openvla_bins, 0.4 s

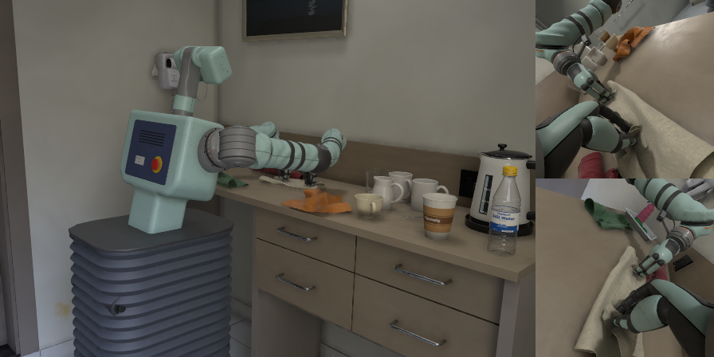R 165 23 1946, -1 98 20, -66 -16 74, 0, tips 13 36 105, 17 49 105, 3 44 106. L 59 1 2047, -2 98 20, -71 -15 68, 0, tips 15 -38 104, 18 -50 105, 3 -40 106. Base. Camera 1259, 2 -98 -20

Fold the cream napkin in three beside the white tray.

111 128 127 132 132 125 0 128 128 128 128 128 128 128 128 128 115 127 131 128 128 128 0 128 128 128 128 128 128 128 128 128 128 128 128
